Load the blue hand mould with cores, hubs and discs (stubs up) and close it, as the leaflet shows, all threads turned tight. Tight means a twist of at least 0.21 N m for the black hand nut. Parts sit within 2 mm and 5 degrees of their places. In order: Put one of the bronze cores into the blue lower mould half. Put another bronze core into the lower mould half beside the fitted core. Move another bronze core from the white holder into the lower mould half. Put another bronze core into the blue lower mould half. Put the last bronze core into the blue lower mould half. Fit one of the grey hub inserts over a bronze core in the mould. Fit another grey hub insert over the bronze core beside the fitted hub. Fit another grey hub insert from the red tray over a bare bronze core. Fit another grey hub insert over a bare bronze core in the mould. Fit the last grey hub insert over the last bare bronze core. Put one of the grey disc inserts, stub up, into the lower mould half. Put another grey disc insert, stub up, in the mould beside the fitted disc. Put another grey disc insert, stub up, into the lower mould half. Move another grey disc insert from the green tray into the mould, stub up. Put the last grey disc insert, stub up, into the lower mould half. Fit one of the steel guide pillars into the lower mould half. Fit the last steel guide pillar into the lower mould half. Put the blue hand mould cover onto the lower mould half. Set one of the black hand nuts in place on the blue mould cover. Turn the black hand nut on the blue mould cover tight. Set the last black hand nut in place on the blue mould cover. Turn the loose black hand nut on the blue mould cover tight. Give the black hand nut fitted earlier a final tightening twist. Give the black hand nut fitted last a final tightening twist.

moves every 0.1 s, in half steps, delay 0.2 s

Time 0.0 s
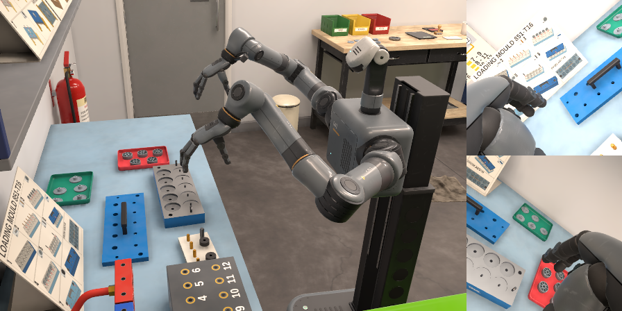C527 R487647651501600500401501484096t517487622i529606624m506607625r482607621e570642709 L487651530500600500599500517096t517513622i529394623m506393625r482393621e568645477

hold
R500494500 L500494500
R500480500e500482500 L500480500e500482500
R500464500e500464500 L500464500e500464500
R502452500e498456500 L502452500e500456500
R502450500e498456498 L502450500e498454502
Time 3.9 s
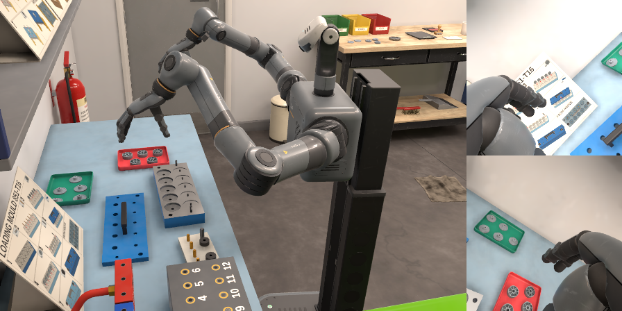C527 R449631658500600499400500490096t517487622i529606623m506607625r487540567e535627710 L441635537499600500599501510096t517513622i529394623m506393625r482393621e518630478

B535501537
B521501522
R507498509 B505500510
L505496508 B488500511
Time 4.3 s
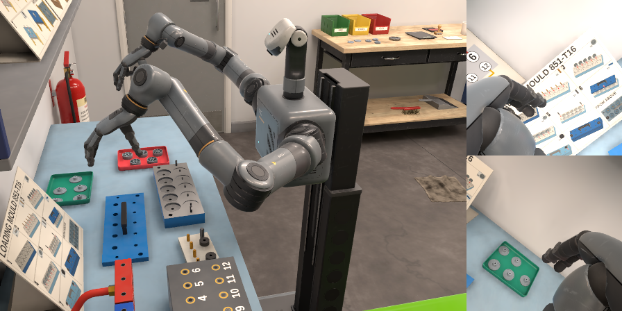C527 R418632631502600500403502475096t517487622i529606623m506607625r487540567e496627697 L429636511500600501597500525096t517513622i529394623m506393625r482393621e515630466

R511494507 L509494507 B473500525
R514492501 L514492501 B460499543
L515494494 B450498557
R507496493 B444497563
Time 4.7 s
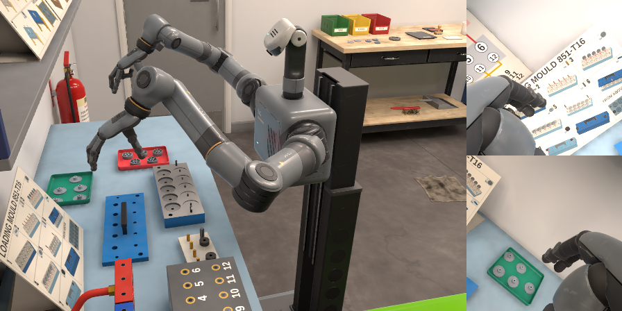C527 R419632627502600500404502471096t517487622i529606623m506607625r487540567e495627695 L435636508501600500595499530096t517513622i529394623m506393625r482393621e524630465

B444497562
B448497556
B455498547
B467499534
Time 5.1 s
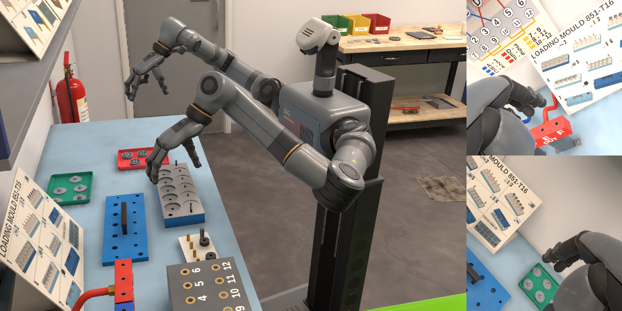C527 R438631608501600501411501454096t517487622i529606623m506607625r487540567e498627689 L476636493500600500588500547096t517513622i529394623m506393625r482393621e569630468

R494504500 B482499519
L489504495
R488506497 L486506498
hold
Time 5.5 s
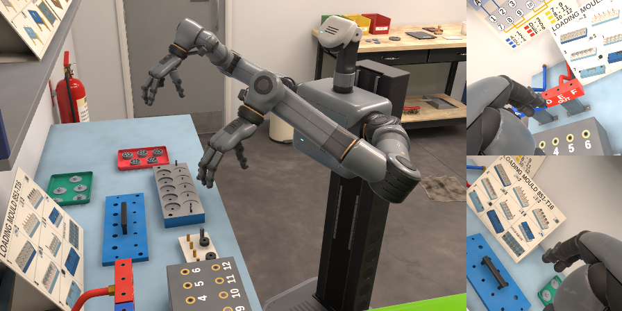C527 R451631600500600500417500444096t517487622i529606623m506607625r487540567e501627686 L502635490499600500583501556096t517513622i529394623m506393625r482393621e596630474

hold
hold
hold
hold
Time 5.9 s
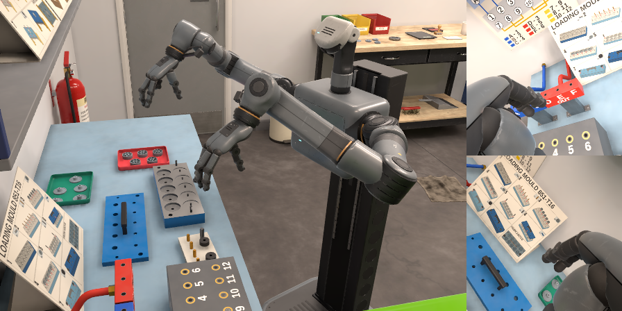C527 R449632599501600500417501444096t517487622i529606623m506607625r487540567e501627686 L499636489500600500583500556096t517513622i529394623m506393625r482393621e595630474

hold
hold
hold
R505506493t500505501i500496501m500495500 L504486500
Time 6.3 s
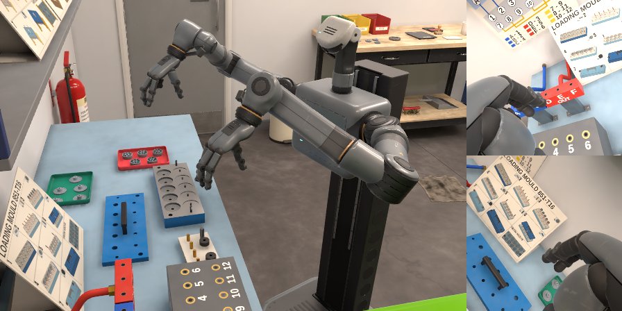C527 R450632599501600500417501444096t517487622i529606623m506607625r487540567e501627686 L499636489500600500583500556096t517513622i529394623m506393625r482393621e595630474

R506516485500498500500t500510502i499490501m500489500 L508474497
R507532475500496500500t500513502i499489501m500488500 L528466486
R508546466500496500500t500512501i499488500m500488500 L554466475500498500500
R514554456500494500500i499489500m500488500 L578478466
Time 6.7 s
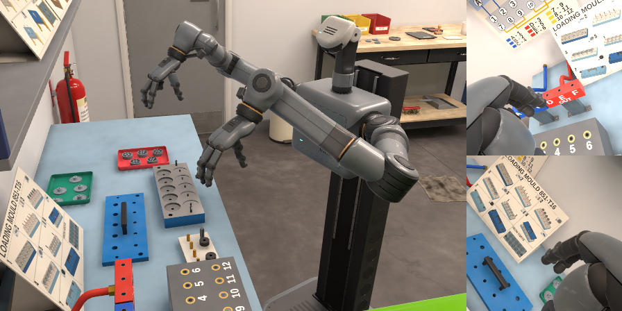C527 R450633598501600500417501444095t517491623i529601625m506602625r487540567e501627686 L500633489500600500583500556096t517513622i529394623m506393625r482393621e595629474

R517558451500492500500i499489500m500488500 L594492460500498500500
R516564448499492502500i499488500m500488500 L600500456500496500500
R517568446499494502500t500502498i499488500m500488500 L598500455501496498500
R516568448500494500500t500508499i499488500m500488500 L597500457501496498500e629466529
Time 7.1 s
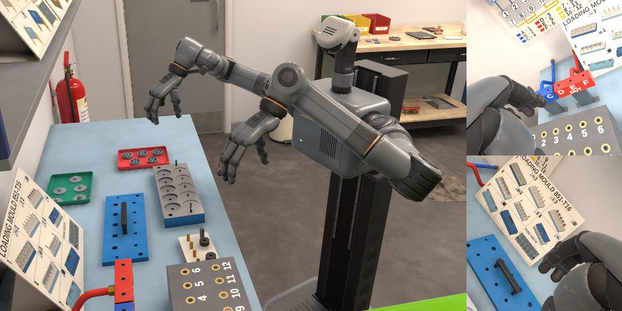C527 R453645589501600501420501440066t517504626i527586625m506587625r487540567e498632683 L516628482499600500582501557096t517513622i529394623m506393625r482393621e611628472

R515566450500492500500t500510500i499493500m500489500 L594500458e640440554
R516552459t500511500i499494500m500495500 L577498468e621418574
R513538471497496501500t500511500m500497500 L557498479501498498500e592392596
R508534477500496500500t500511500i500497500 L547500483e565402596
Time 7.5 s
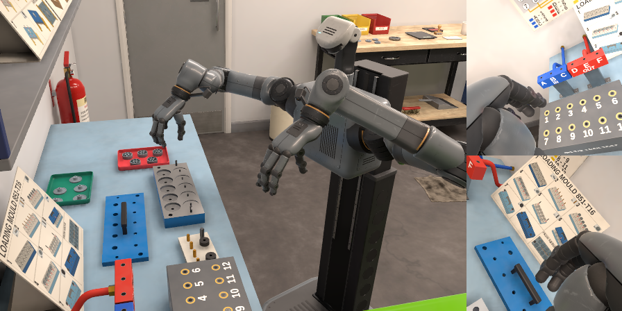C527 R456660577501600501423501436046t517510624i526572625m506572625r487540567e493640678 L537629472499600500581500559096t517513622i529394623m506393625r482393621e640620479

R505536478500496500500t500504499i500496499m500496499 L545498480
R509548465500496500500t500501500i500499500m500499500 L565500469500496500500
R519562450500494500500t500503500 L588506457
R524564445499492502500t501513498i500495499m500495499r500500498 L590524458500496500500e551500568
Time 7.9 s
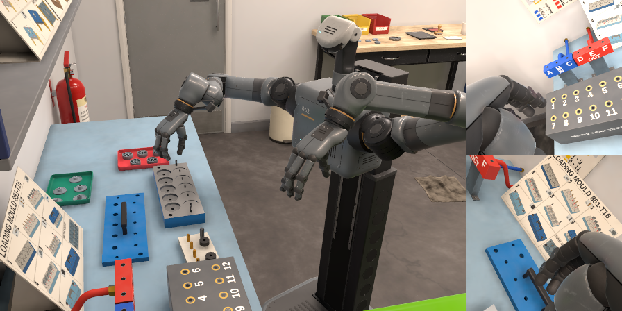C527 R459668571500600501425501434031t517521624i525568625m506569625r487540567e491645674 L548628468500600500580500559096t517513622i529394623m506393625r482393621e656601498

R523566447499492502500t500501500i500501500m500501500r500500499 L577552468e545522543
R522568449500492500500t499500500 L545572480e529518528
R520568448498492499500r500500501 L515580491e512500518
R520568448498494499500 L501564498e502494510
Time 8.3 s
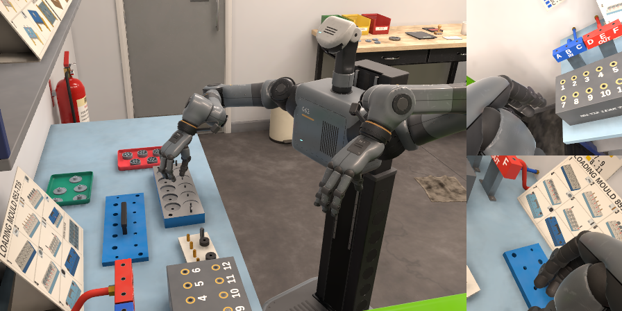C527 R463682560500600501429500430021t518528623i525565624m506565624r487540566e488654666 L567634460499600500579500562096t517513622i529394623m506393625r482393621e667599514

R521570450499494502500 L500540500e500496504
R522566453499492502500 L502518501
R523564456500494500500 L502506501
R518560462500494500500
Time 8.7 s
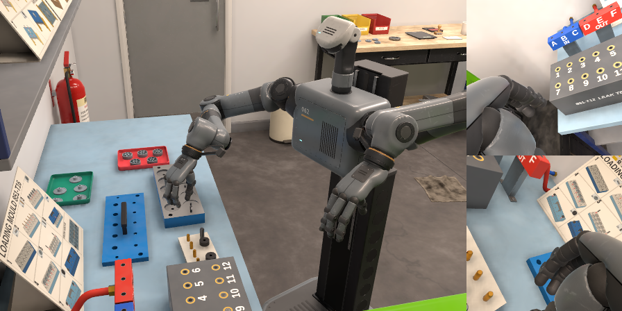C527 R468697548500600500433500426028t516525623i525569625m506569624r487540567e487664657 L569648459500600500579500562096t517513622i529394623m506393625r482393621e668599516

R513554471
R507542483
R502528494
R501514498
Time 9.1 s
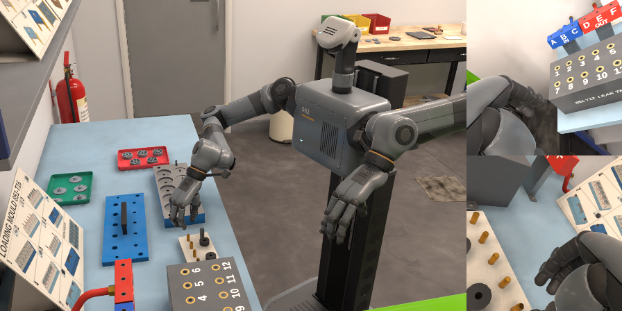C527 R472710540500600501436500423028t516525623i525569625m506569624r487540567e489671649 L569649459500600500579500562096t517513622i529394623m506393625r482393621e668599516

hold
hold
hold
hold
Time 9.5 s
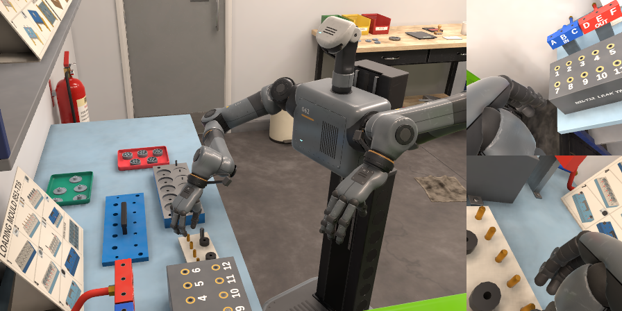C527 R473714539500600500436500423028t516525623i525569625m506569624r487540567e490673649 L569649459500600500579500562096t517513622i529394623m506393625r482393621e668599516

hold
R499498502
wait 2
R501506503t500502500i500498500m500498500
R503510503t500505500i500495500m500495500
R504516502
